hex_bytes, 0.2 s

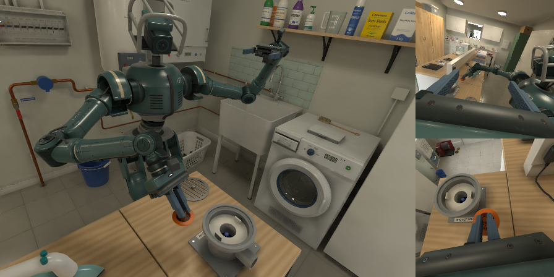R -18 461 415, 53 76 -38, -59 -1 -81, 11. L 215 96 925, -67 7 -74, -74 1 67, 110. Base. Camera 595, 5 48 88, 99 -11 0

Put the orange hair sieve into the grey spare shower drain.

9816FE8657FA7FD80BEEF800800800800800800000800800800
